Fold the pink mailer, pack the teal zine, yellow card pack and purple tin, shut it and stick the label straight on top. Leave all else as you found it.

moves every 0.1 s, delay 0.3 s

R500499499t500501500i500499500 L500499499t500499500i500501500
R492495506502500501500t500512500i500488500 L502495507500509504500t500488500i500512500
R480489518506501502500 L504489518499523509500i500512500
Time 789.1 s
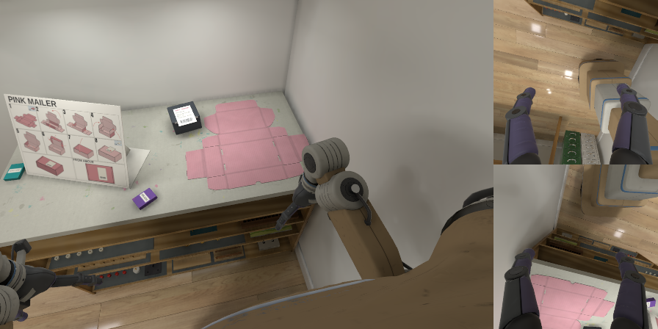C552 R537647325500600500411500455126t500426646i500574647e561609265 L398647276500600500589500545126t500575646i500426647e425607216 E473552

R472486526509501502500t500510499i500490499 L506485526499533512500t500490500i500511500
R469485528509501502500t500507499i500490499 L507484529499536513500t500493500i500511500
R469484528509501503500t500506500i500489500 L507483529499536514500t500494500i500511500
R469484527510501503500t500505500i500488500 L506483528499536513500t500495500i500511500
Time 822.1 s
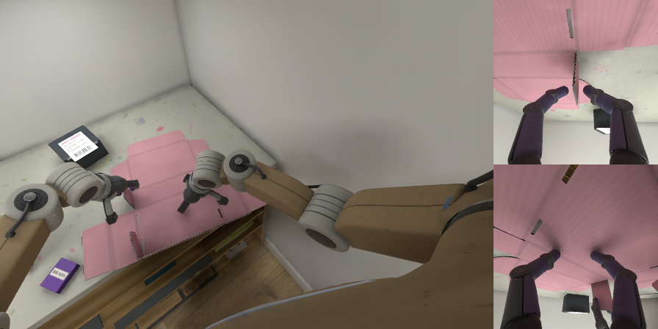C552 R457657344462590522455503411048t500467646i500532647e537597298 L412648345492587549407511464021t500519646i500482647e413586251 E473552

Lt500495500i500505500
Lt500495500i500504500
Lt500495500i500504500
Lt500495500i500505500
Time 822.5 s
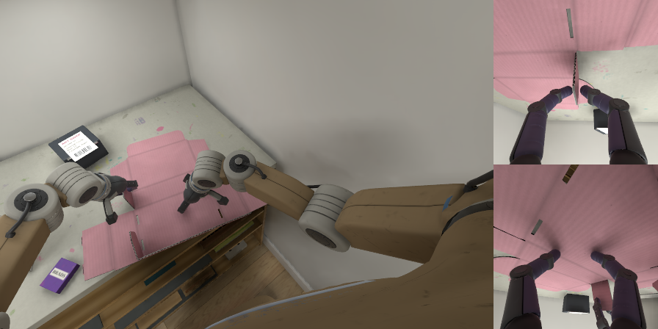C552 R457657344462590522455503411048t500467646i500532646e537597298 L412648344492587549407511464009t500514646i500489646e413586251 E473552

Lt500499500i500502500
L501499498t500491495i500516492
L505496495501499499500t500481489i500529481
L510493491501497498500t500474484i500536473
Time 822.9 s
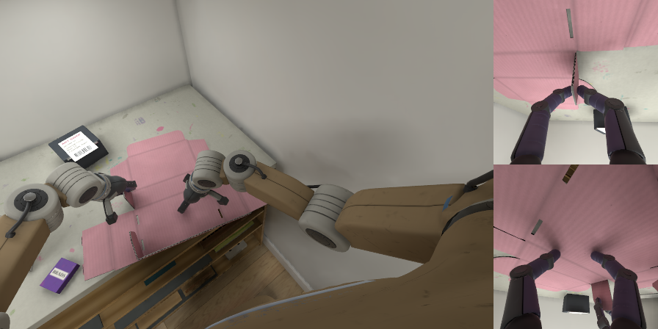C552 R457657344462590522455503411048t500467646i500532646e537597298 L412648344492587549407511464000t500509646i500492647e413586251 E473552

L514492487501495497500t500475485i500535475
L515493486500494496500t500475485i500536475
L515496486500493496500
L516498486501493495500i500536474
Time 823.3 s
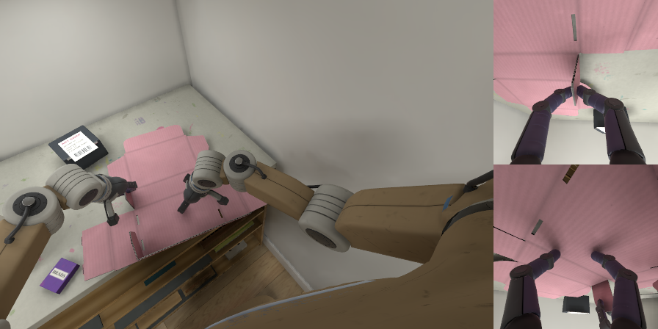C552 R457657344462590522455503411048t500467646i500532646e537597298 L414646343492587549408513462000t500508645i500494646e413588248 E473552

L517501486501493495500
Ri500517504 L517503486500492494500
L517506487500492494500
L517509488501492494500t500477487i500538472
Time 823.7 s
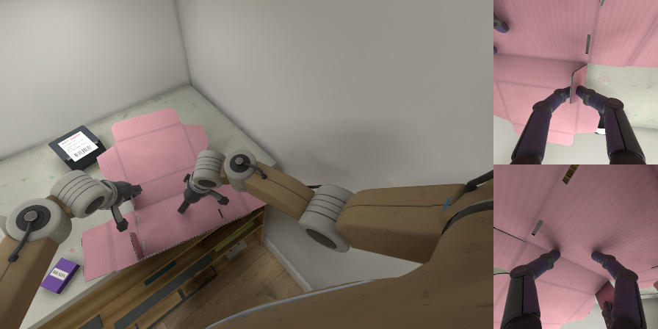C552 R457658343462590522455503411049t500467646i500533646e537597298 L420645337492586550413518454000t500507645i500494647e416593242 E473552

L516511490501492494500
Ri500517504 L515513491500492494500
L511514495500495496500
L507513498
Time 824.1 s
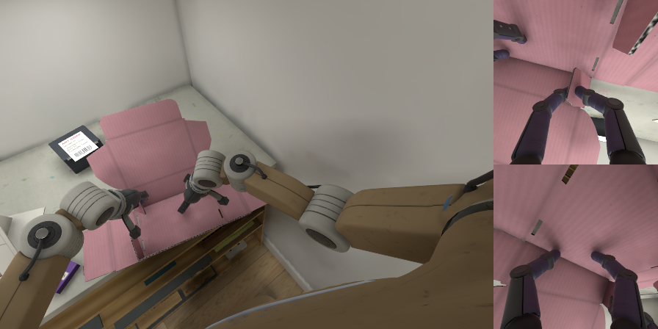C552 R457658344462590522455503411048t500467646i500532646e537597298 L426648332492586550422526443000t500506644i500493647e419598237 E473552

L503509499t500479488i500539470
hold
hold
Ri500518503 Lt500480490
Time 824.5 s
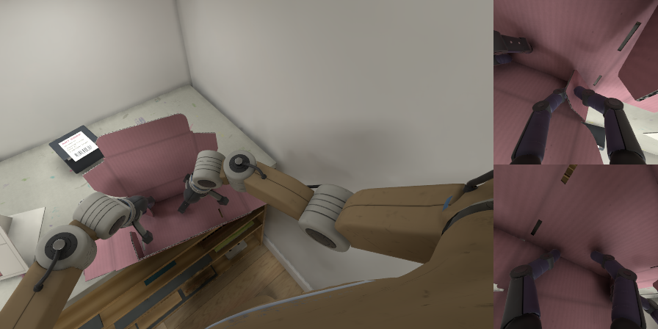C552 R457658344462590522455503411047t500467646i500531646e536597299 L429652331492586550427529438000t500505643i500492648e419599236 E473552

R503512497501500497500 L501505501
R502502499499499498500 L501510499
R505492502497498500500 L502514498
R521488509499497501500 L501513497t500479487i500539471
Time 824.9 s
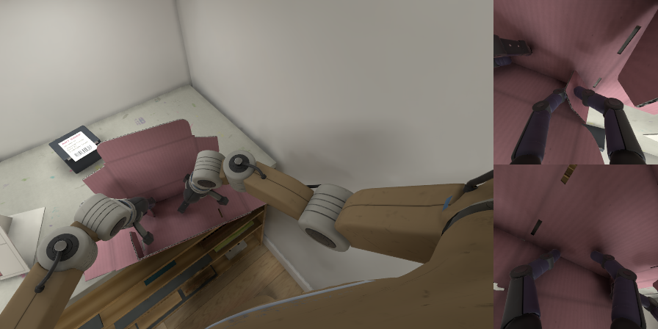C552 R457658344462590522455503411047t500467646i500532647e536597299 L429652331492586550427529438000t500505643i500492648e419599236 E473552

R539489518502497501500i500495499
R549491522503497501500i500486498 L502512498
R551491522503497502500i500486498e526508498
R548492523505498501500i500491498e524506499
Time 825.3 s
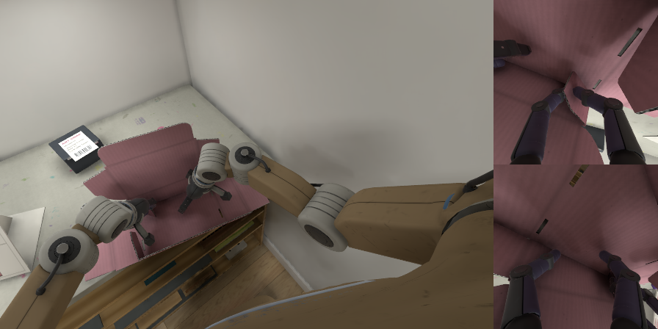C552 R461655345461590518458500409064t500467646i500548650e538597299 L429653331492586551428530438000t500503642i500490648e420599235 E473552

R541494525507499499500e523503503
R518497527509500497500
R496502525509501495500
R483502509509502494500
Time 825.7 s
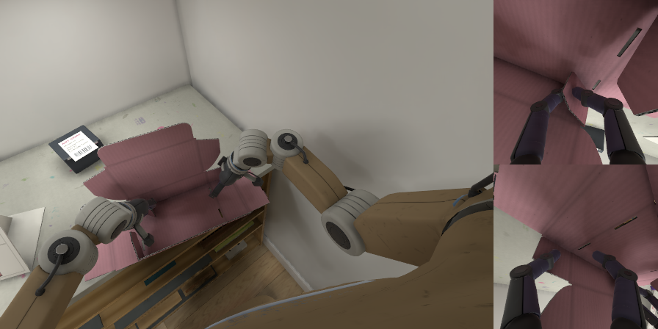C552 R481651355458588521462504408050t500467646i500534647e550601298 L429653330492586551428530438000t500502641i500490647e419599235 E473552

R479501488508504495500
R487500473507504496500
R499500469505504496500 L503509498
R501501468t500501500 L503504499
